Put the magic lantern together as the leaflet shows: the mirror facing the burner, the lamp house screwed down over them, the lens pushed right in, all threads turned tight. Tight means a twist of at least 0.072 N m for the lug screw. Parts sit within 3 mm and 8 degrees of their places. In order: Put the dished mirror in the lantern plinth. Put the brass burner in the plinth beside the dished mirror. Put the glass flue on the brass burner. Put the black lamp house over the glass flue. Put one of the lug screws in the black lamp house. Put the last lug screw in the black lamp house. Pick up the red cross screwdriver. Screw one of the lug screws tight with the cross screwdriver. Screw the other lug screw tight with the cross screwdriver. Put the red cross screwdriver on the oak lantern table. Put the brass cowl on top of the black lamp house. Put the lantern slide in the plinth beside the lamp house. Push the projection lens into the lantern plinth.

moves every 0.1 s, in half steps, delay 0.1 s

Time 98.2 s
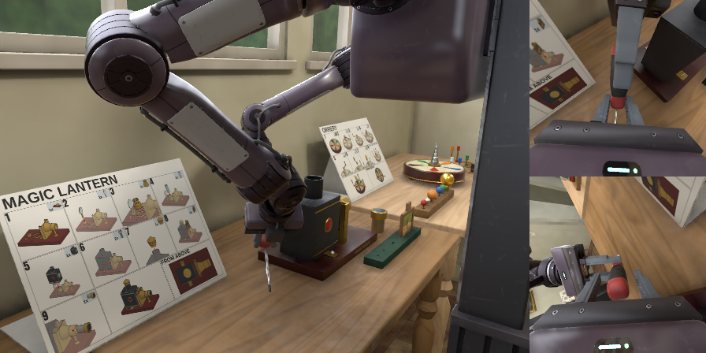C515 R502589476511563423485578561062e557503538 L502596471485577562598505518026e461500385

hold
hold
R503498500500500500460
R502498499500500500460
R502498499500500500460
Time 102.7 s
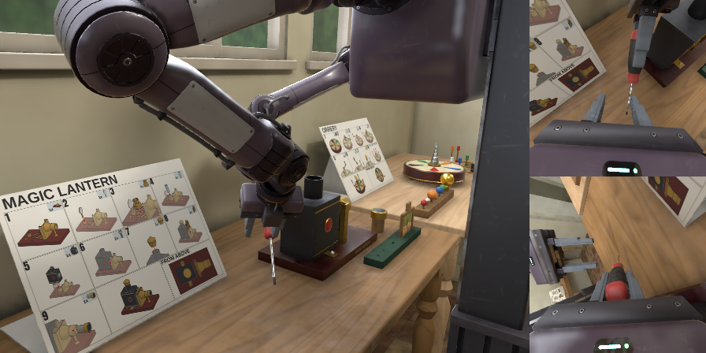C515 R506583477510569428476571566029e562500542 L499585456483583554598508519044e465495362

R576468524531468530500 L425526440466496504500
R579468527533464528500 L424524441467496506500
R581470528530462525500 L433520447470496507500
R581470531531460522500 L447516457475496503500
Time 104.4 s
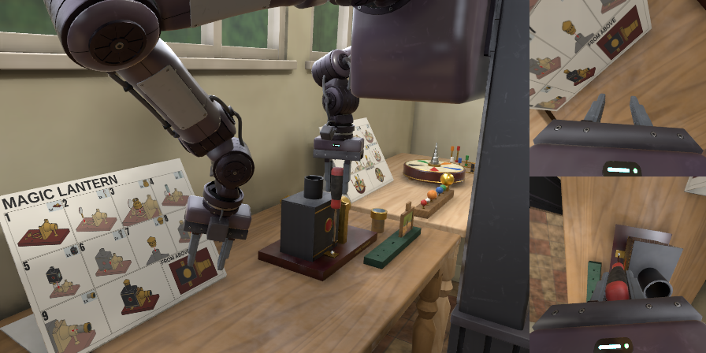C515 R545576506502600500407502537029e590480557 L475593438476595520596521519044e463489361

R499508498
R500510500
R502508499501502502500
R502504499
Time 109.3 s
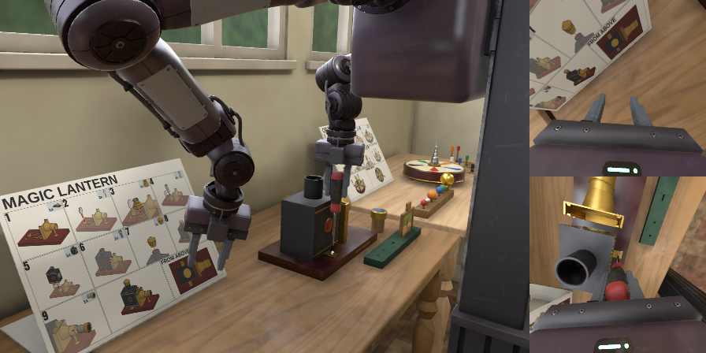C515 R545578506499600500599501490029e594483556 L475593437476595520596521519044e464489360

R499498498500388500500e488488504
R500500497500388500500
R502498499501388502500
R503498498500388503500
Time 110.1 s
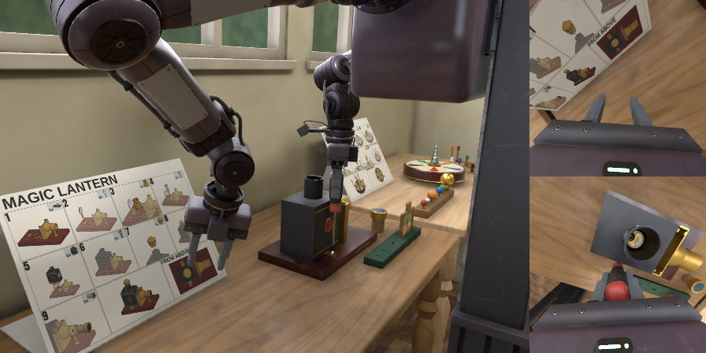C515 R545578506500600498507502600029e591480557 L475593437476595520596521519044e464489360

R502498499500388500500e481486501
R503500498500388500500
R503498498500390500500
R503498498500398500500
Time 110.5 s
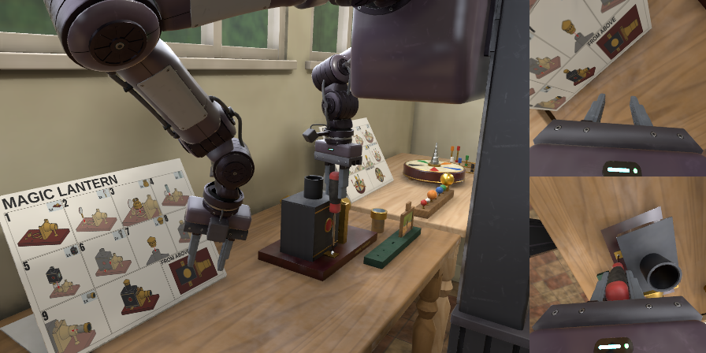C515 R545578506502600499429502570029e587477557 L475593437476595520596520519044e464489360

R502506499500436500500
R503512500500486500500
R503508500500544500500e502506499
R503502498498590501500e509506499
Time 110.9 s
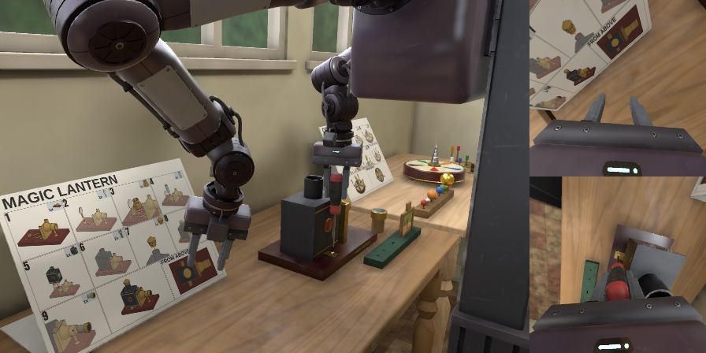C515 R545580506502600501405501530029e586477557 L475593437476595520596521519044e464489360

R503502498498610501500
R500502497497612500500
R500502497497612500500
R502502496498612501500
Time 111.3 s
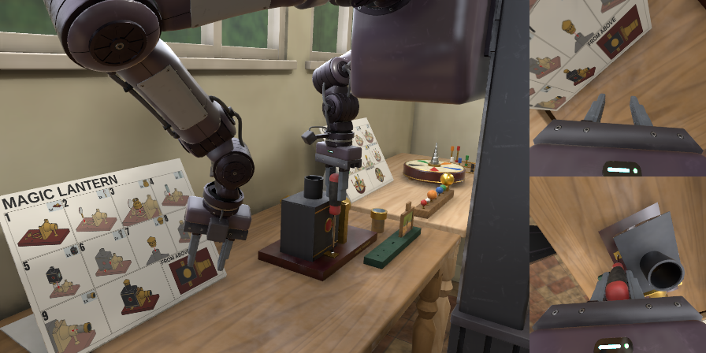C515 R545580506501600499451501587029e588479557 L475593437476595520596521519044e464489360

R502502496498614501500e513510498
R500502497497614500500
R500502497497614500500
R503502498498612501500
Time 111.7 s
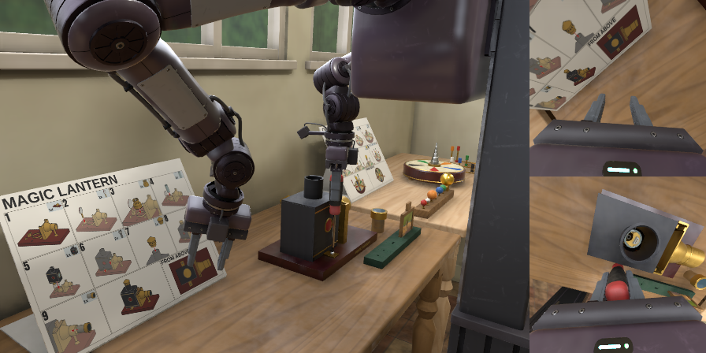C515 R545580506500600499534501594029e591481556 L475593437476595520596521519044e464489360

R503502498498612501500e512506499
R500502497498614501500
R500502497498614501500
R500502497498612501500
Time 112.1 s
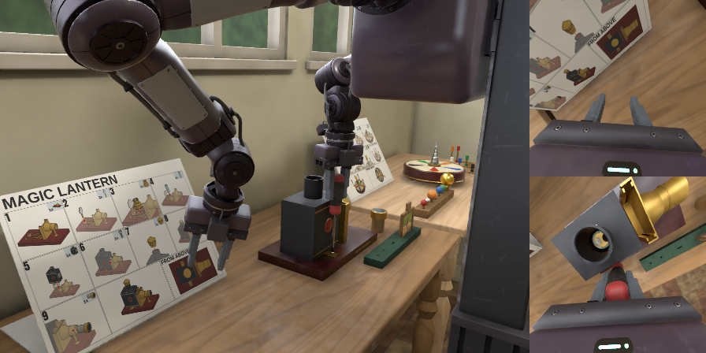C515 R545580506499600500593501536029e593483556 L475593437476595520596521519044e464489360

R502502499498612501500
R502502499498614501500e503506498
R502502499498614501500
R500502497500612500500
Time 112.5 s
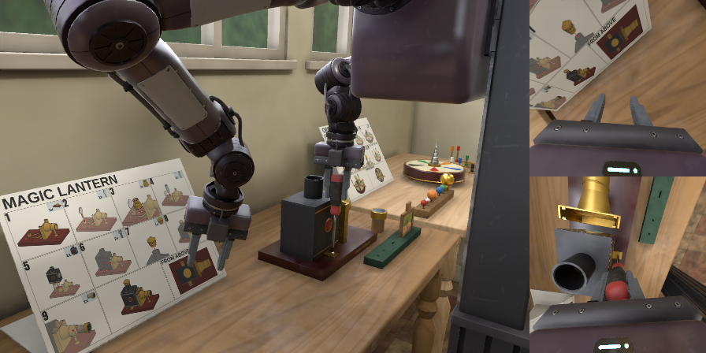C515 R545580506499600500588501453029e595486556 L475593437476595520596521519044e464489360

R500502497500612500500
R502502499498614501500
R503502498500614503500e502504499
R503502498501606502500
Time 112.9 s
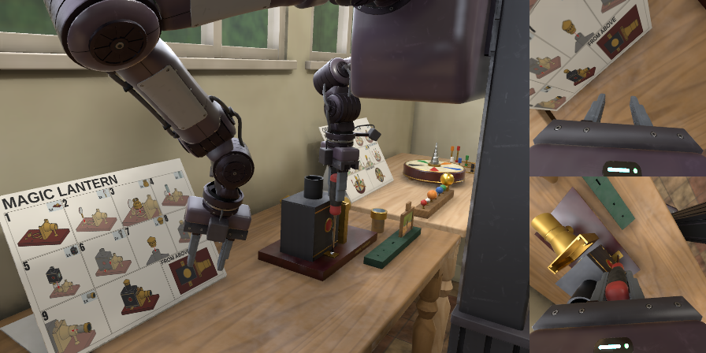C515 R545580506500600501512501401029e595488555 L475593437476595520596520519044e464489360

R502502499500566500500
hold
hold
hold
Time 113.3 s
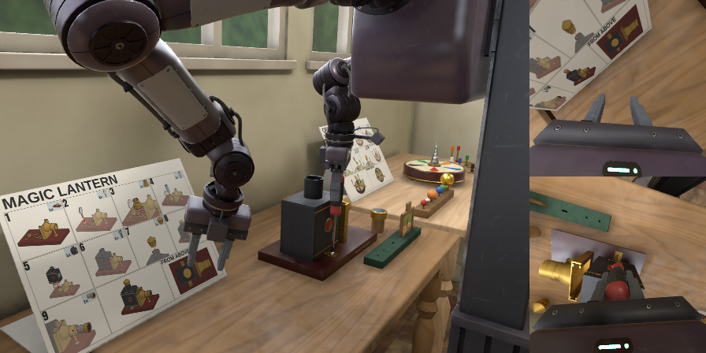C515 R545580506500600502473502404029e594489555 L475593437476595520596520519044e464489360

R502496499
R502490499500494500500e493486505
R502490499500454500500e490476507
R502496499500410500500e493482505
R502498499500392500500
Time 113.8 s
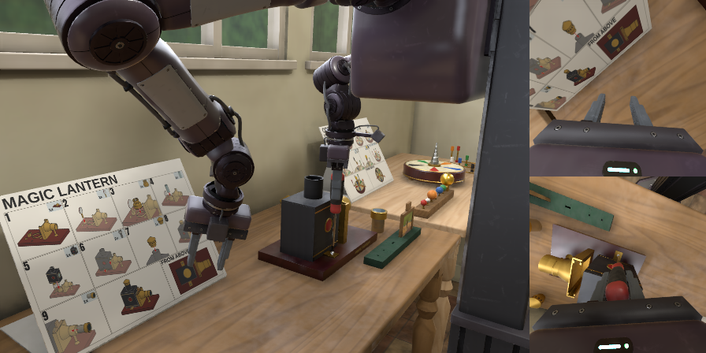C515 R545579506500600502488502401029e593486555 L475593437476595520596521519044e464489360

R503498500500390500500
R500498500500390500500e498488504
R500500500500388500500
R500500500501388502500
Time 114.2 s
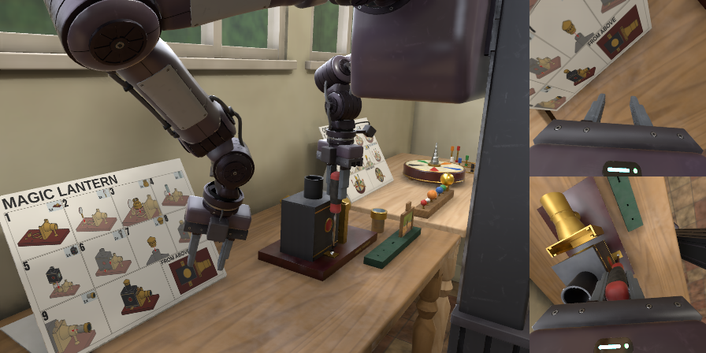C515 R545579506499600501565501424029e593484556 L475593437476595520596521519044e464489360

R502498499501390502500e497488502
R503498498500388500500
R500498497500388500500
R500498497500388500500e492490503
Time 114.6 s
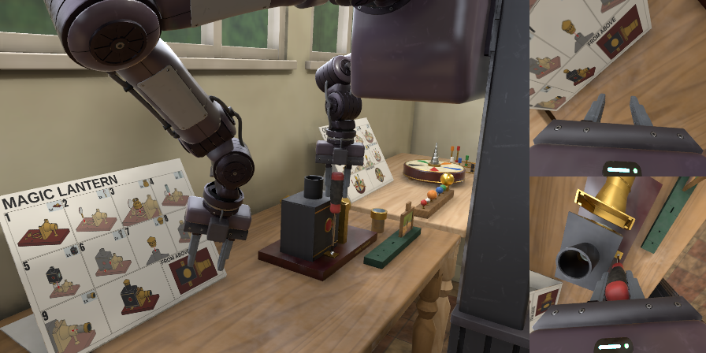C515 R545579506498600500600502500029e593482556 L475593437476595520596520519044e464489360

R502498499500390500500
R502498499500390500500
R502500499500388500500
R502500499500388500500
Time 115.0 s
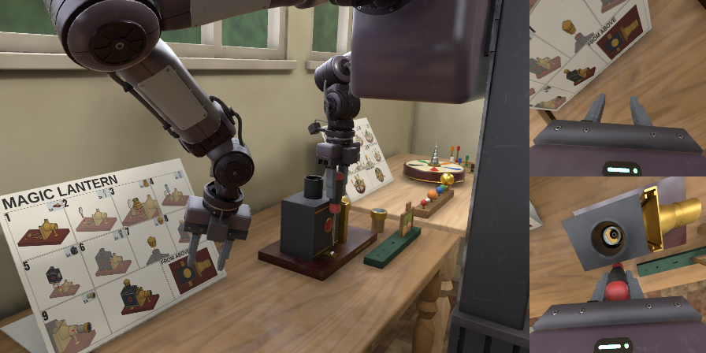C515 R545579506500600499557501582029e591480557 L475593437476595520596521519044e464489360

R502498499498388501500
R502498499498388501500
R503498498500388500500e481486501
R503498498500390500500 Le496496508
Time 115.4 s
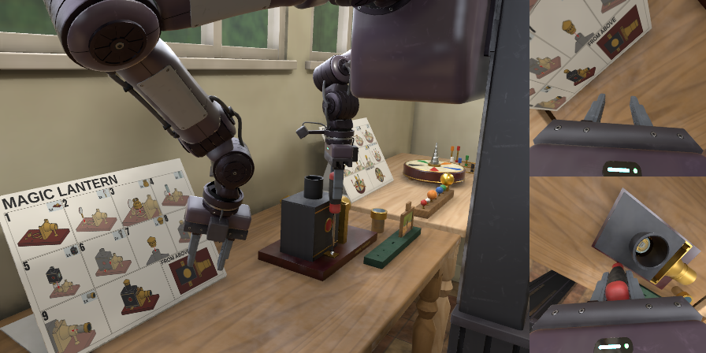C515 R545579506501600498485502599029e590479557 L475593437476595520596521519044e464489360

R502498499500390500500
R502498499500388500500
R503500498500396500500
R504506499500436500500
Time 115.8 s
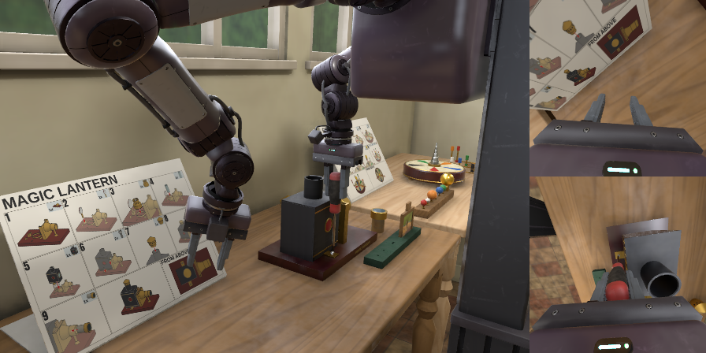C515 R545579506502600499416502554029e586476557 L475593437476595520596521519044e463488361

R502510499501486502500
R502508499500544500500e500506500
R502508499498590501500e510508500
R503508500498610501500
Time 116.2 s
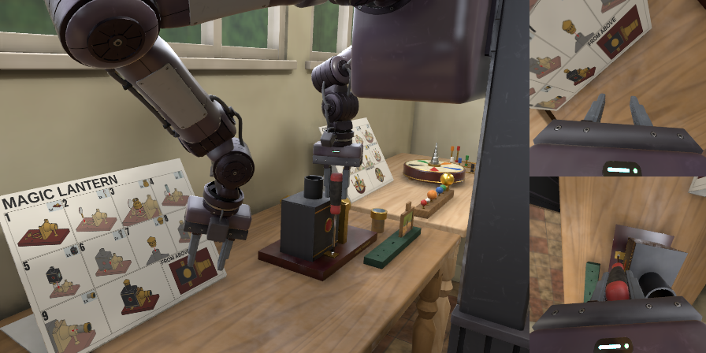C515 R545579506502600500413502550029e586476557 L475593437476595520596521519044e463488361

R503510500498614501500
R503508500500616500500
R503508498500614500500
R504508499500614500500e510514497
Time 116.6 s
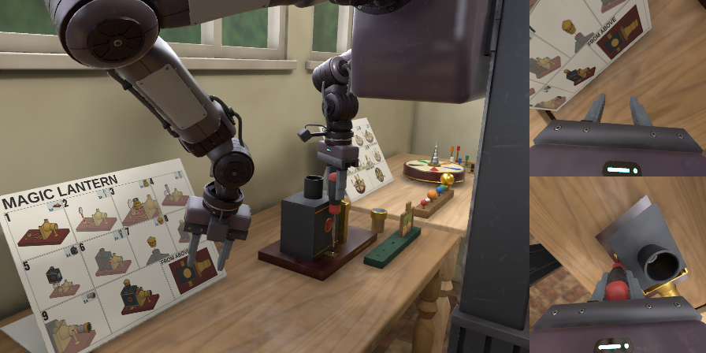C515 R544579506501600499470501595029e588479557 L475593437476595520596521519044e463488361

R504508499498614501500e513510498
R504508499497614500500
R503508498497614500500e508512497
R503508498497616500500e503506498
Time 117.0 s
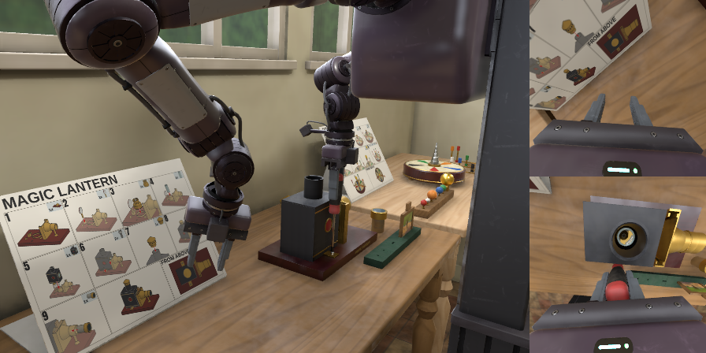C515 R544579506499600499552501585029e591481557 L475593437476595520596521519044e463488361

R503508498497616500500e506508498
R503508498498614501500e508512497
R503508498498614501500
R503508498498614501500
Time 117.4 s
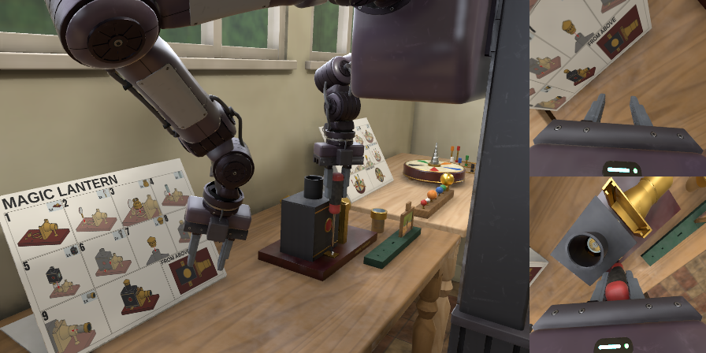C515 R545579506499600500599501516029e592482556 L475593437476595520596521519044e463488361

R503508498498614501500
R503508498498614501500
R503508498498614501500e504510499
R503508498498614501500e502508499
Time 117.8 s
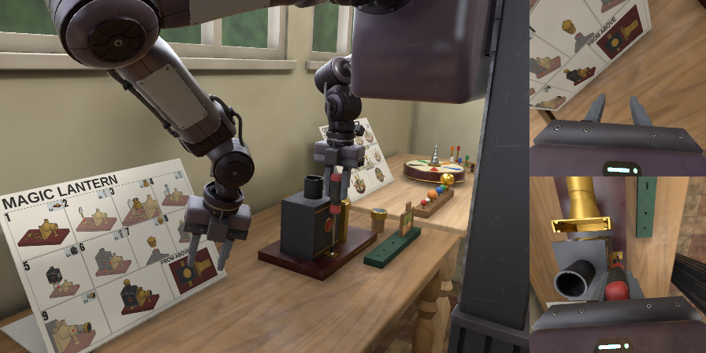C515 R545579506499600501577502436029e593485556 L475593437476595520596521519044e463488361

R503508498498616501500e500510497
R503508498498616501500
R503508498498606501500
R503508498498566501500
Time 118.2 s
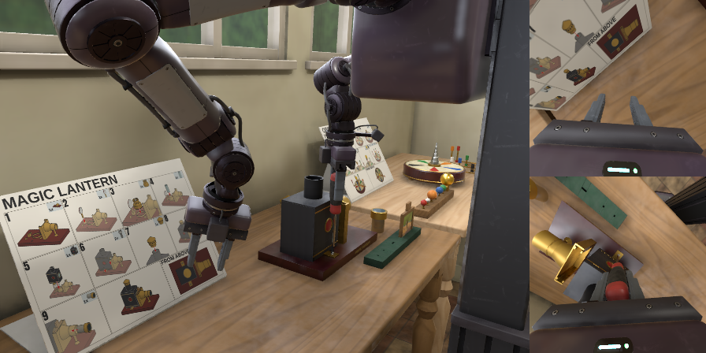C515 R545579506499600502502502400029e593487555 L475593437476595520596521519044e463488361

R502508499497524500500
hold
hold
R503500498
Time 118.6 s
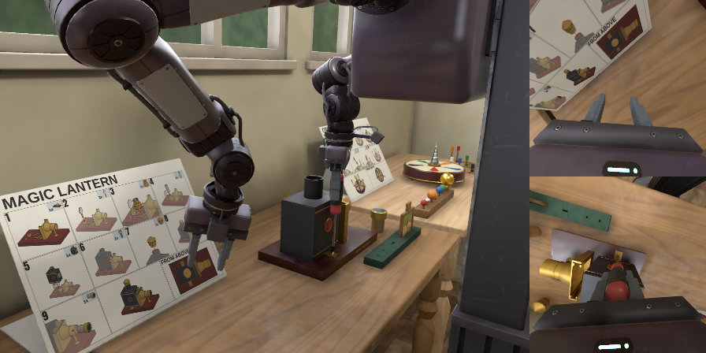C515 R545579506500600502473502404029e593488555 L475593437476595520596521519044e463488361

R504494499498494501500
R504492499500454500500
R502494499501412502500
R502498499501392502500e497486502
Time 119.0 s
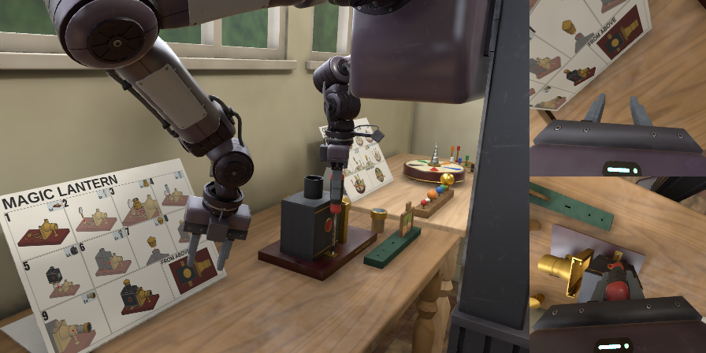C515 R545578506500600501498501400029e594487555 L475593437476595520596521519044e463488361

R502500499500388500500
R500498500500388500500
R500498500500390500500
R502498499501390502500e497488502
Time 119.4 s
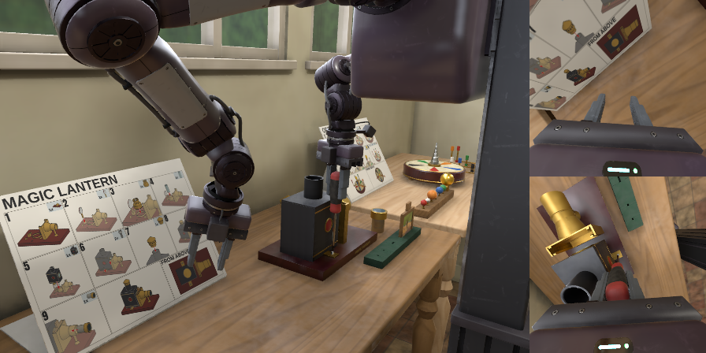C515 R545579506499600501566501425029e594485556 L475593437476595520596521519044e463488361

R502500499501388502500
R502500499500388500500
R502500499500388500500
R500498497500388500500e488486504
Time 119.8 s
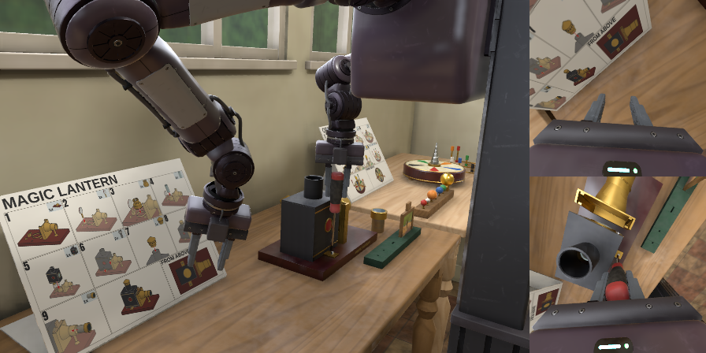C515 R545579506498600499600502500029e594483556 L475593437476595520596521519044e463488361

R502498499500390500500
R502498499501388502500
R503498498500388500500
R502498499500388500500e484486502
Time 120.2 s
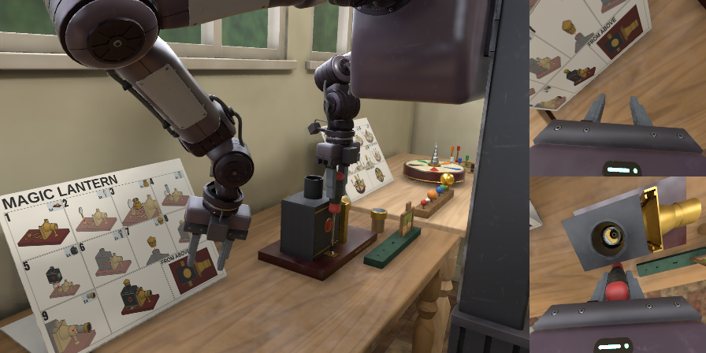C515 R545579506499600499565502576029e592481557 L475593437476595520596520519044e463488361

R502500499500390500500
R500500497500390500500
R502498496500388500500
R502498499498388501500e484484499
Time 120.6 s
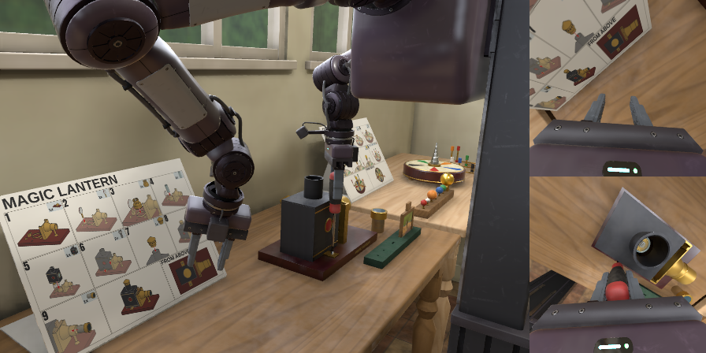C515 R545579506501600499485502599029e589479557 L475593437476595520596521519044e463488361

R504498499498388501500
R503498500500390500500
R503500498500398500500
R502506499500436500500
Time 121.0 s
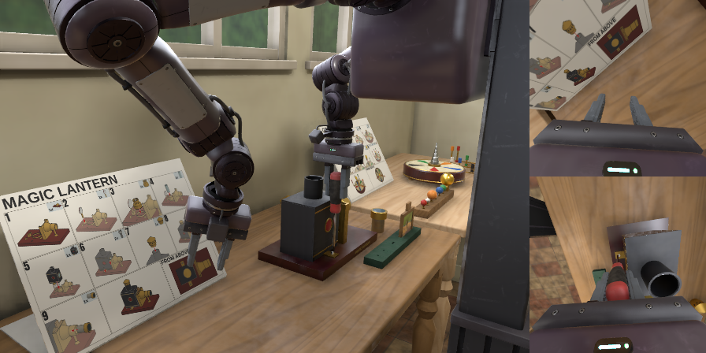C515 R545578506502600499416502554029e586476557 L475593437476595520596521519044e463488361

R502510499500486500500
R503508500500544500500
R503506500500590500500e510510500
R503506500500610500500
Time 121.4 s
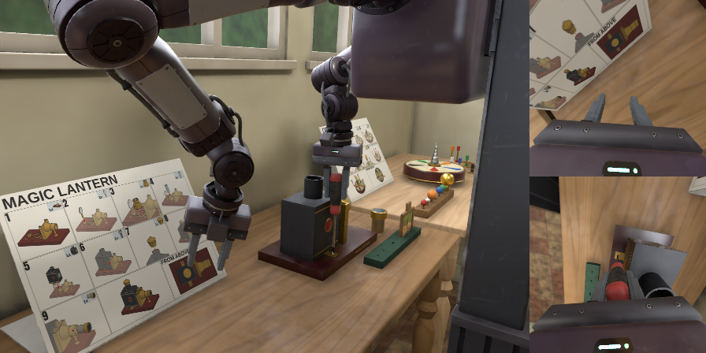C515 R545579506502600499414502550029e586476557 L475593437476595520596521519044e463488361

R504506499500614500500
R504506499500614500500
R504506499500614500500e509510499
R504506499500612500500
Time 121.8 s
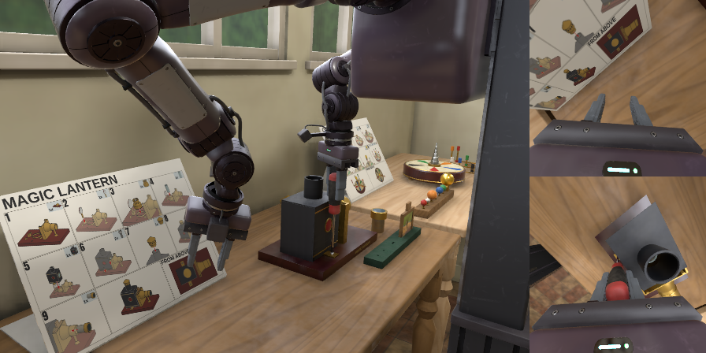C515 R544579506500600499481501598029e589479557 L475593437476595520596520519044e463488361

R503506498499614498500
R503506498497614500500
R503506498497614500500
R505506497497614500500
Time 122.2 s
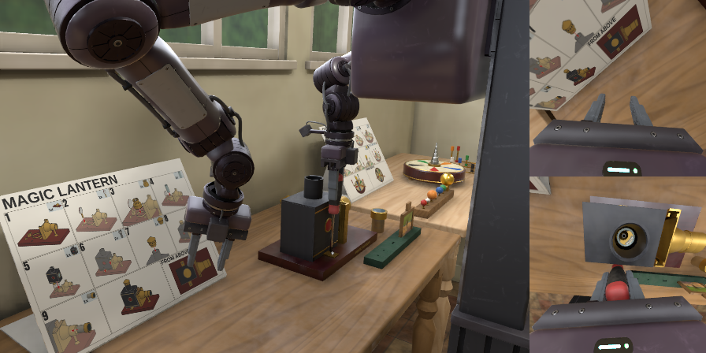C515 R544579506499600499553501585029e591481557 L475593437476595520596520519044e463488361

R505506497498614501500e508510497
R505506497498614501500
R503506498497614500500
R503506498497614500500
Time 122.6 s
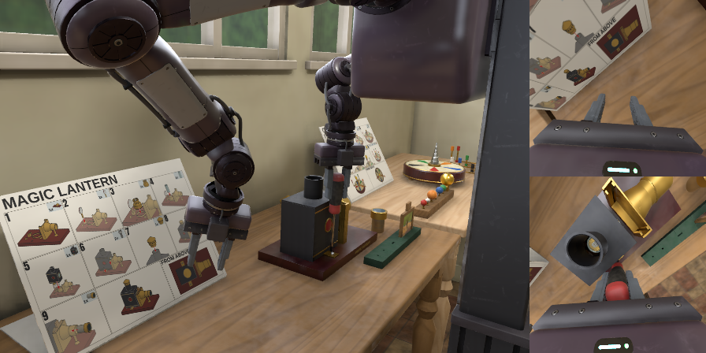C515 R545579506498600501600502506029e594484556 L475593437476595520596521519044e463488361

R503506498498614501500e503510498
R503506498498614501500
R503506498498614501500
R503506498498614501500
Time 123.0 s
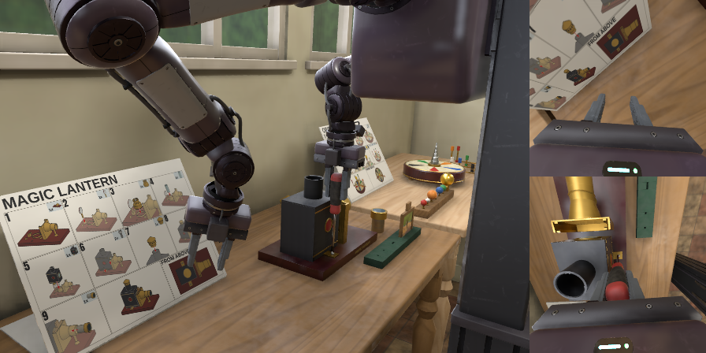C515 R545579506499600502569502428029e594486555 L475593437476595520596521519044e463488361

R502506496498614501500e500512497
R500506497498614501500
R502506499498606501500
R503506498498568501500
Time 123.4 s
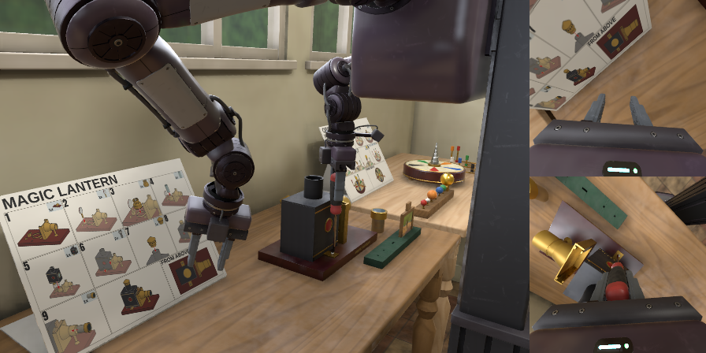C515 R545579506500600502502502400029e594488555 L475593437476595520596521519044e463488361

R503506498
hold
hold
R502498499
R502492499498494501500
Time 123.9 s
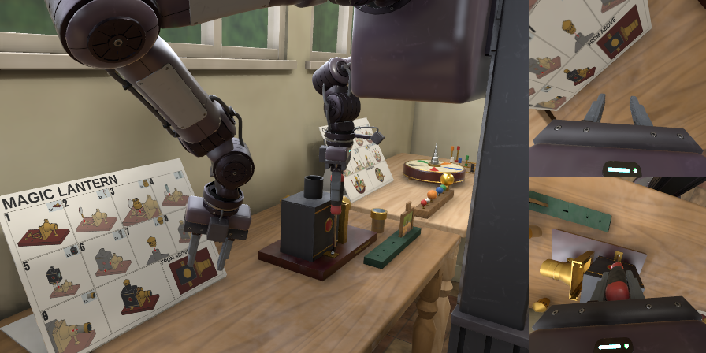C515 R545579506500600502473502404029e594489555 L475593437476595520596521519044e463488361

R502492499498454501500e500486503
R502494499500412500500e496484505
R503498500500394500500
R502498499500388500500
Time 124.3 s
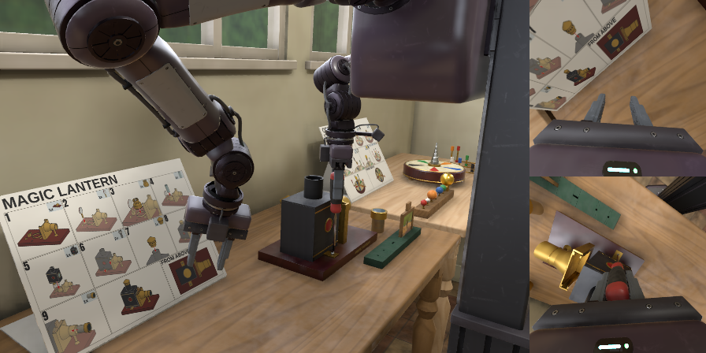C515 R545578506499600501508501400029e594487555 L475593437476595520596521519044e463488361

R502498499501388502500
R502498499501388502500e497488502
R502500499500390500500
R502500499500388500500
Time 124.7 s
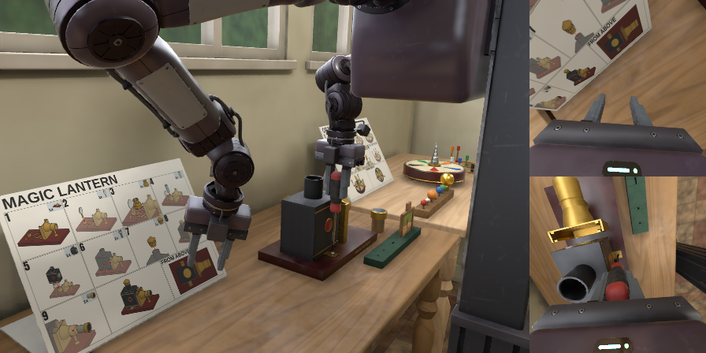C515 R545578506498600501580502441029e595485556 L475593437476595520596521519044e463488361

R502498499500388500500
R502498499500390500500e490486503
R502498499501390502500
R500498497501388502500
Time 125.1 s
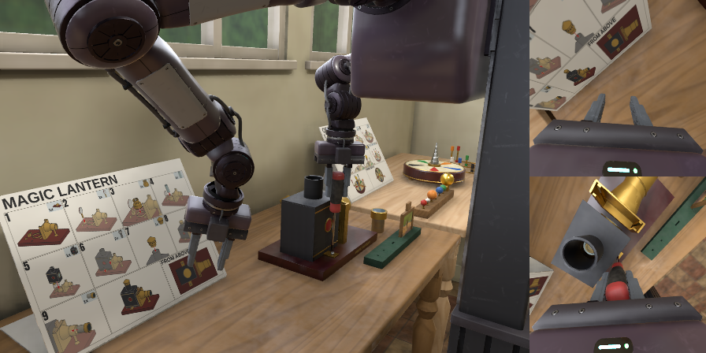C515 R545578506499600499598501522029e594483556 L475593437476595520596521519044e463488361

R500500497500388500500
R502500499500388500500e487488502
R502498499500388500500
R502498499500390500500
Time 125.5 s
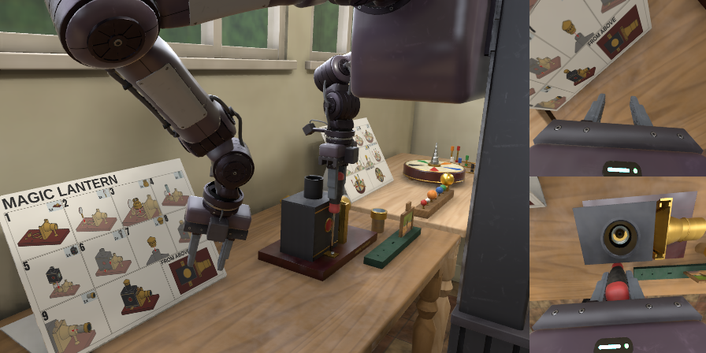C515 R545579506500600498537502593029e591480557 L475593437476595520596521519044e463488361

R503498498500390500500
R503498498500388500500e485486503
R502498499500388500500
R502500499500388500500
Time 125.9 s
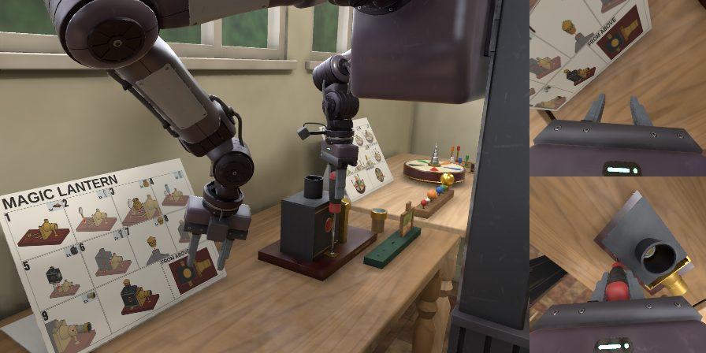C515 R545578506501600499465501594029e589479557 L475593437476595520596521519044e463488361

R503500498500388500500
R503500498498396501500e488484501
R503504500500436500500
R503510500500488500500
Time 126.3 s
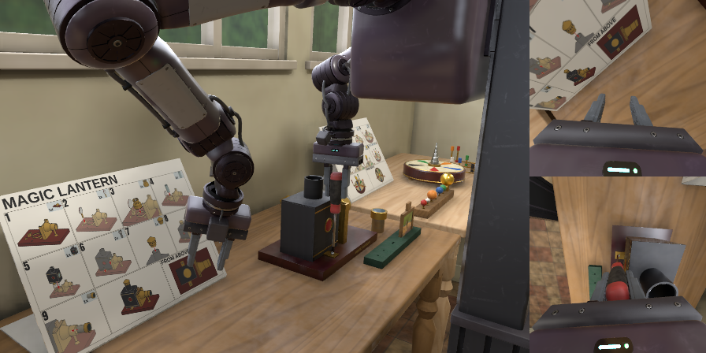C515 R545579506502600500405502531029e585476557 L475593437476595520596521519044e463488361

R502508499500546500500
R502502499500590500500
R502500499500606500500
R500498500500610500500
